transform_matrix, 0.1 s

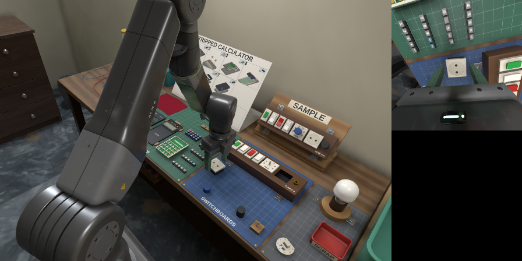R 539 100 31, 0 0 -100, 99 -12 0, 63. Base. Camera 28 -288 679, 56 54 -63, 71 -70 4
matrix: 0.119 0.993 -0.001 0.539 0.993 -0.119 -0.003 0.100 -0.003 0.000 -1.000 0.031; gripper: 0.063
base: 0.000 0.000 0.000

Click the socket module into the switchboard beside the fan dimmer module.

matrix: 0.119 0.993 0.000 0.539 0.993 -0.119 -0.003 0.100 -0.003 0.000 -1.000 0.031; gripper: 0.036
